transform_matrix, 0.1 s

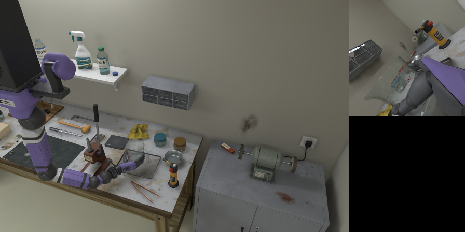R 301 352 98, -11 99 0, 99 11 -1, 93, tips 14 -9 122, 21 109 115, 3 108 121, -13 107 118, -29 101 99. Base. Camera 917 -718 1347, -24 75 -61, 95 31 0
matrix: 0.005 0.994 -0.113 0.301 0.005 0.113 0.994 0.352 1.000 -0.005 -0.004 0.098; gripper: 0.093; thumb: 0.014 -0.009 0.122; index: 0.021 0.109 0.115; middle: 0.003 0.108 0.121; ring: -0.013 0.107 0.118; little: -0.029 0.101 0.099
base: 0.000 0.000 0.000

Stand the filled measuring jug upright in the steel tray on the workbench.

matrix: 0.005 0.994 -0.113 0.301 0.004 0.113 0.994 0.352 1.000 -0.005 -0.003 0.097; gripper: 0.087; thumb: 0.013 0.019 0.122; index: 0.020 0.094 0.119; middle: 0.004 0.095 0.123; ring: -0.011 0.097 0.121
